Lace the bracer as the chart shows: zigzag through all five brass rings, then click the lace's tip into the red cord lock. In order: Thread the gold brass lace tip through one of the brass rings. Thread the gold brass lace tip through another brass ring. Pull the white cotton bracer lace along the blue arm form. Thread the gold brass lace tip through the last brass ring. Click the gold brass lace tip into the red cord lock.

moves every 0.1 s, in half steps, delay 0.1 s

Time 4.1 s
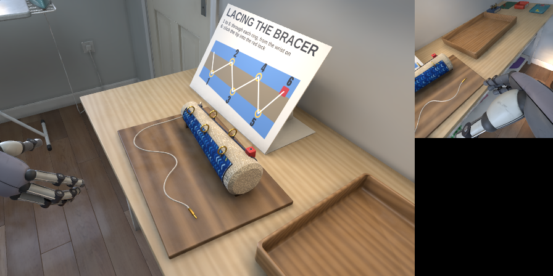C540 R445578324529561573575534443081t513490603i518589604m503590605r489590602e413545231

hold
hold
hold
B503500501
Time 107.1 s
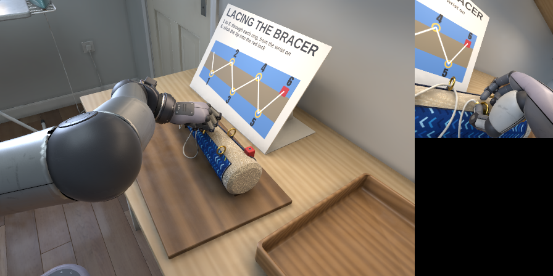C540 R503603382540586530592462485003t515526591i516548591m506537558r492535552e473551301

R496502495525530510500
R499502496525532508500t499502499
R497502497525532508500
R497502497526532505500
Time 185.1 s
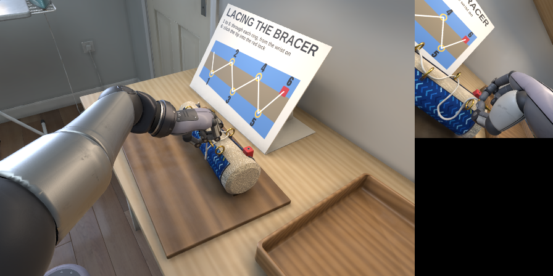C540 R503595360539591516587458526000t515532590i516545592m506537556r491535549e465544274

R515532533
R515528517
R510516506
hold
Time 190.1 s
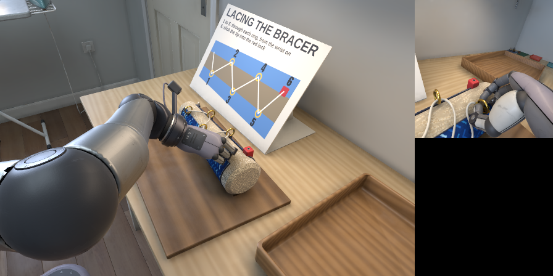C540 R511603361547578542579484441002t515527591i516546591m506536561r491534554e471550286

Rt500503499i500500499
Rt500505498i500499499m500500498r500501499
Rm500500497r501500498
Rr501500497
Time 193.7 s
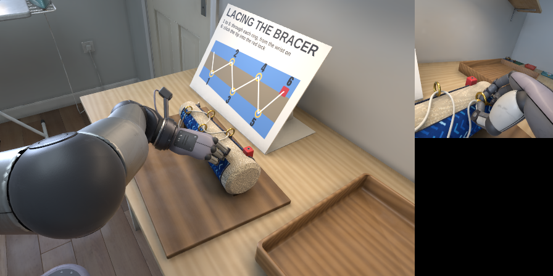C540 R508604360555575536577472442000t515531590i515547593m506536557r491535551e472548290

R493504504t500499500i500500499
R494504502500498500500
R494502500495490497500
R495504497490480494500i500497499
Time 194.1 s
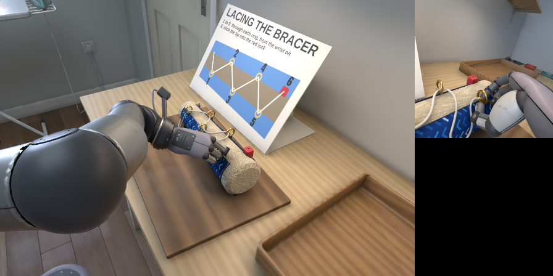C540 R507604361555575536577472442002t514529590i515551593m506536557r491535551e472548291

R495504497488472493500i500496498
R497504497487470491500i500495498
R495502497487470491500i501494498
R495502497487470491500
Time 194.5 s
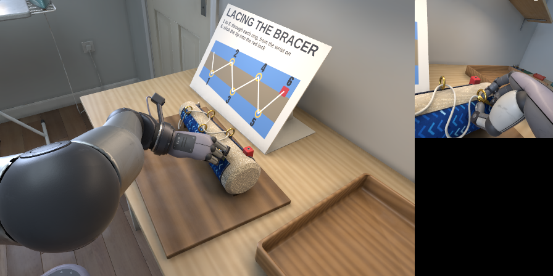C540 R507604361552576539583465456002t514530590i515552593m506536557r491535551e471549286

R496502499487470491500i501494498
R497502497487470491500i501494498
R497504497487470491500i501493498
R497502497487470491500
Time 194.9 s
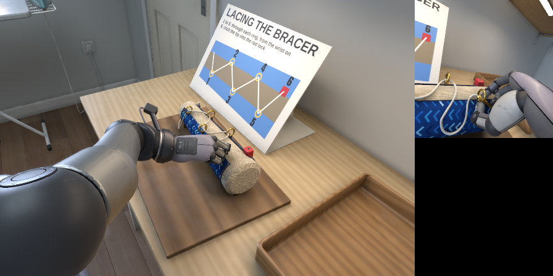C540 R507604360549576543587458474001t514530590i515551593m506536557r491535551e469550280

R495502497488468493500i501493497e485526452
R495504497488468493500
R495504497487468491500
R496502499487470491500
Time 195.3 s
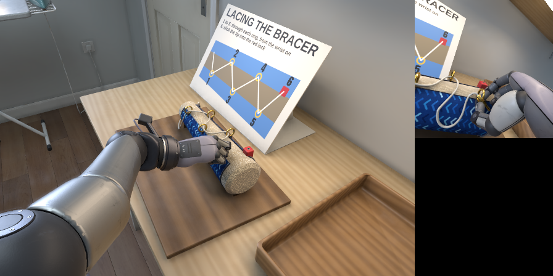C540 R507604359545577546588452494001t514530590i515550593m506536557r491535551e467554271

R494502502490480494500
hold
Ri501493497
R494502502500498500500
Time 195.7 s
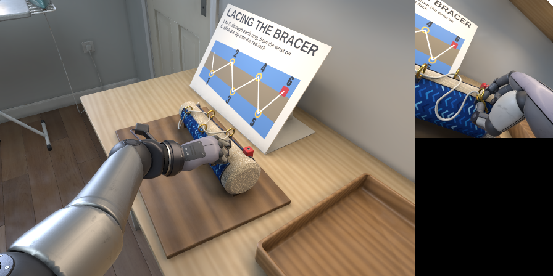C540 R507605359542578547585449508001t514530590i515549592m506536557r491535551e465557266

hold
hold
hold
Ri501493496
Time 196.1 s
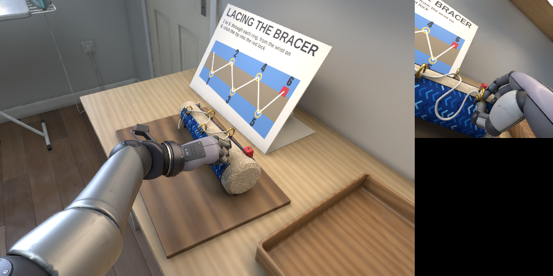C540 R508605359542578547585449509001t514530590i515549592m506536557r491535551e465557265

Rt500504500i501496498m499500506r501498505
R495500504i500498499
Rt500504500i500499499
R497500503t500503500r500500501
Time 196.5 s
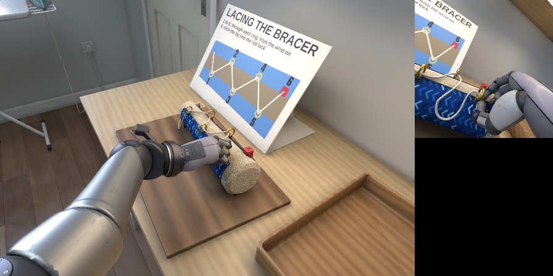C540 R507605359542578547585449509000t514532590i515550592m505536561r492534554e465557265

Rt500503500i500498499
Rt500499500
Rt501501499i501495498m500500498r500501499
Rm500500497r500500497
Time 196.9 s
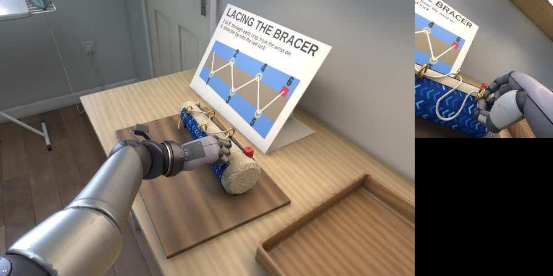C540 R507605359542578547585449509000t514535590i515551592m505536562r492533555e465557265

hold
Rm500500497r500500498
R498500501r500500498
Rm500500497
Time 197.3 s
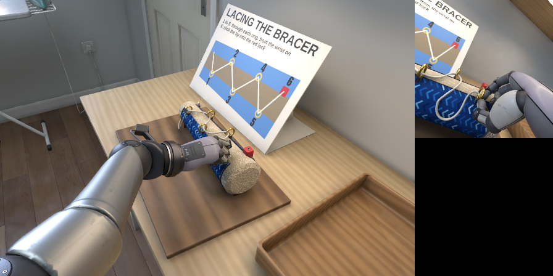C540 R507605359542578547585449509000t515534590i515550592m505536559r492534552e465557265

R501498502r500501498
Rt500501499m500501498
hold
R501498502
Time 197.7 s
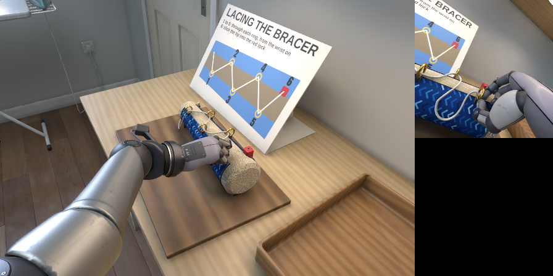C540 R508605359541578547585449509000t515534590i515550592m505537556r492535550e465557265

R501498502i500497499
Rr500500499
hold
hold
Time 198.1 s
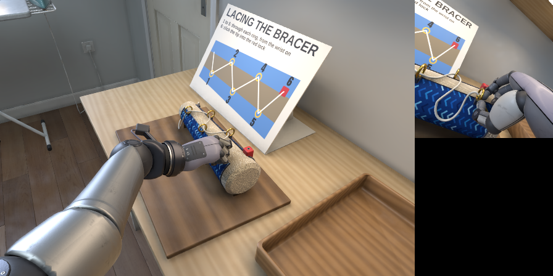C540 R508605359541578547585449509000t515533590i515549592m505537556r492535550e465557265

hold
hold
R501498502
R501498504
hold
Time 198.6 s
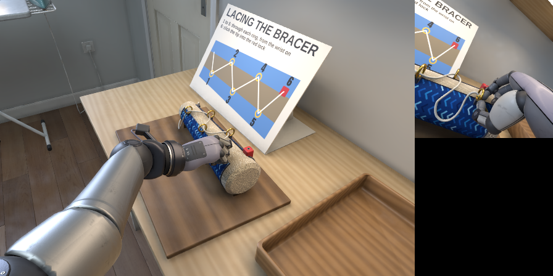C540 R508605359542578547585449509000t515533590i515549592m505537556r492535549e465557265

hold
R501500502
R500500500t501505498
Rm500500499
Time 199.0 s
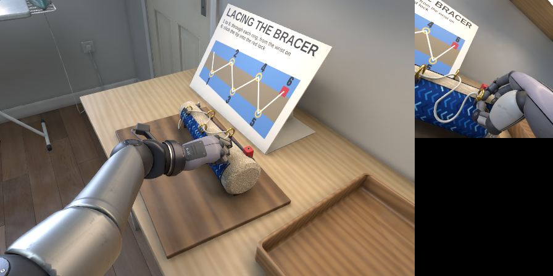C540 R508604359542578547585449509000t514532590i515548592m505537556r492535549e465557265

R501500498r500501499
R503498495t501504498
R505498495
R505496496t501504498
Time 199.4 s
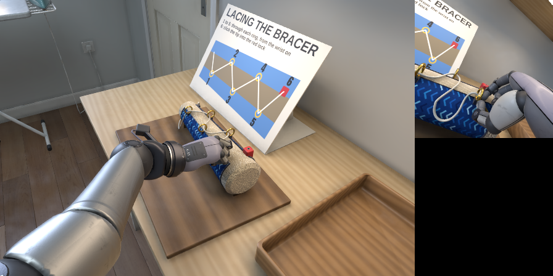C540 R508605358542578547585449509000t515534590i515548591m505537555r492536548e464558265

R503494497t500502499
R503492497i500499500m500500501r500499501
R505490496m500500502r500499502
R507488496
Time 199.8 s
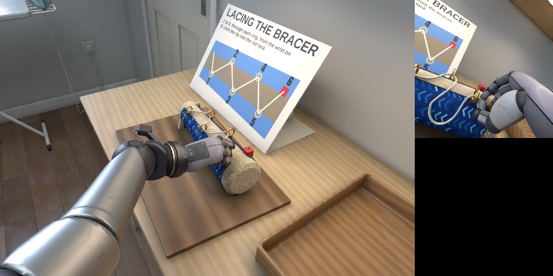C540 R509604358541578547585449509000t515534590i515548592m505537555r492535548e464559263

R509484493
R510484491
R510484491
R510484491
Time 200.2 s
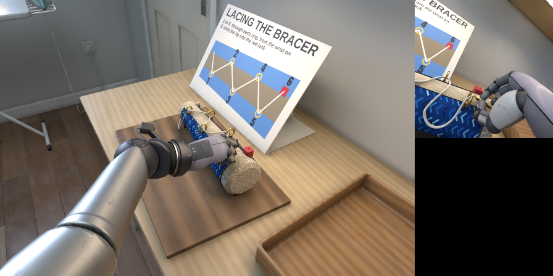C540 R511601356542578547585449509000t514534590i515548592m505537556r492535550e463560261

R509484487e488532478
R510484485e487546475
R511486478
R510488476
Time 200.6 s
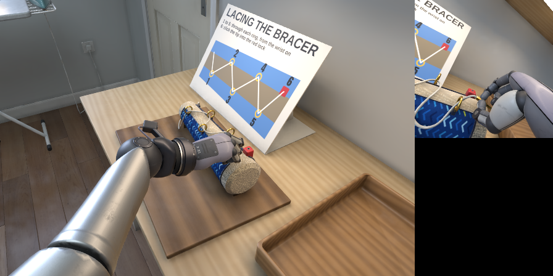C540 R513599354541578547585449509000t514534590i515548592m505537556r492535550e461566258

R506492484
hold
hold
hold
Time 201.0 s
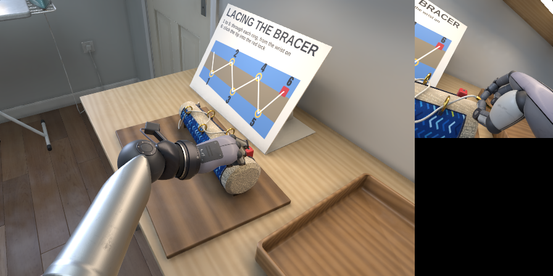C540 R515597351541578547585449509000t514534590i515548592m505537556r492535550e458573254

R500494500497500503500
R501492498492500508500
R503486497485500514500
R503484497480500518500
